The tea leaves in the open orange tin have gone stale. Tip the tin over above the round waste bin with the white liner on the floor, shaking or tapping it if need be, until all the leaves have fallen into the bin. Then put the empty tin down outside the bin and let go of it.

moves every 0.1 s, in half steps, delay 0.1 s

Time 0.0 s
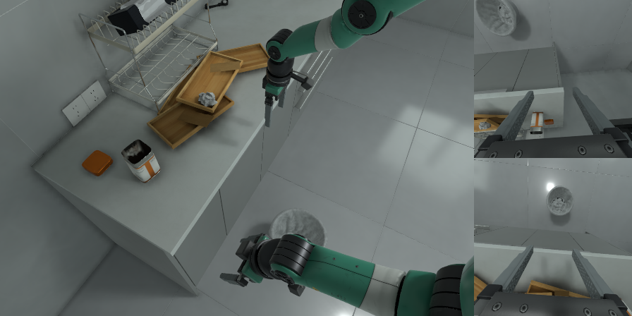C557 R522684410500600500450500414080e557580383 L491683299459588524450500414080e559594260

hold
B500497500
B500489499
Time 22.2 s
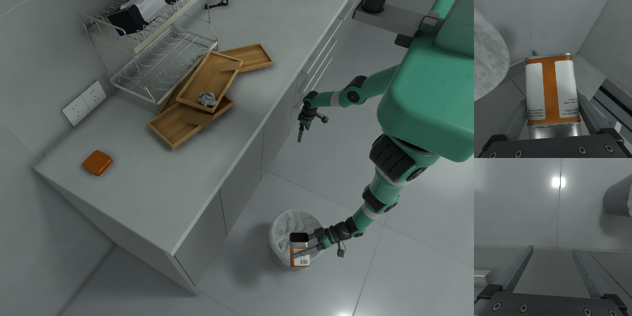C557 R573814489500600500445500417080e606709461 L545809342412542479488436424074e604722358

hold
hold
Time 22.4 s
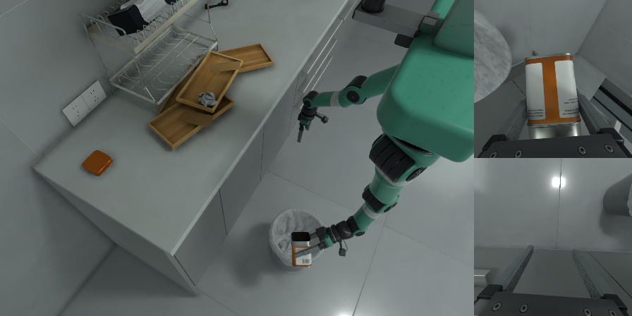C557 R573814489500600500445500417080e606709461 L546809343412542478488436424074e604722358

L500500500
hold
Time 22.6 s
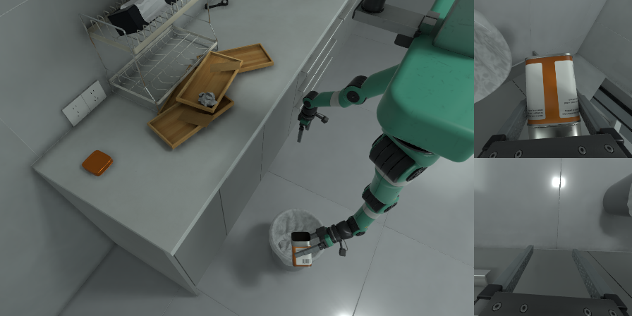C557 R573814489500600500445500417080e606709461 L546809343412542478488436424073e604722358

hold
L504500496479506494500
L505500493457516488500
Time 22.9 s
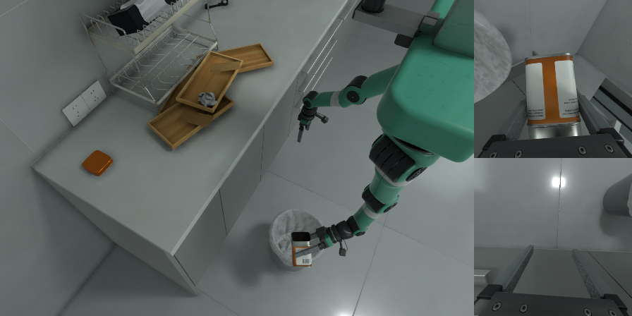C557 R573814489500600500445500417080e606709461 L546809343412542478488436424073e604722357

L507500493430528480500
L504500496412540476500
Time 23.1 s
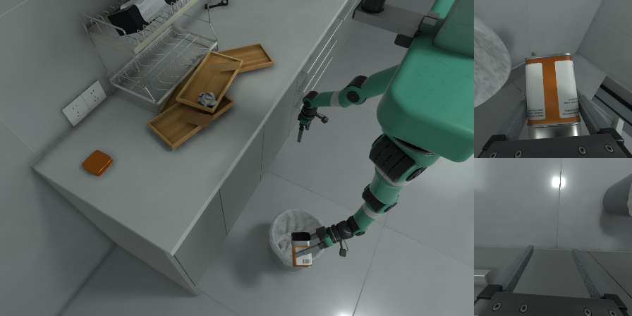C557 R573814489500600500445500417080e606709461 L547809342412542477485430430073e604722358

L496500500401548475500
L484500505399554475500
